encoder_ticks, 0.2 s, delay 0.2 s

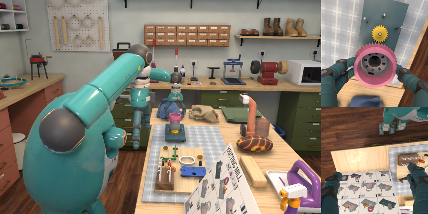R joints 119 88 -59 117 130 -112 -23, 307 -257 1218, 0 0 -100, 0 100 0, 126, tips 0 -75 146, 12 74 147, -12 74 147. L joints 79 107 -72 96 -73 82 -160, 390 533 1003, 1 -1 -100, -98 -22 -1, 72, tips 0 47 146, 12 -42 147, -12 -42 147. Torso joints 468. Base. Camera 435 -989 1540, -9 95 -30, 100 9 1
3397,3052,1380,3381,3529,773,1783,126,0,-75,146,12,74,147,-12,74,147,2946,3269,1228,3135,1216,2986,228,72,0,47,146,12,-42,147,-12,-42,147,468,0,0,2048

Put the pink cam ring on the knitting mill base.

3398,3051,1380,3381,3529,773,1783,126,0,-75,146,12,74,147,-12,74,147,2939,3263,1224,3129,1218,2978,224,57,0,31,145,12,-29,146,-12,-31,146,468,0,0,2048
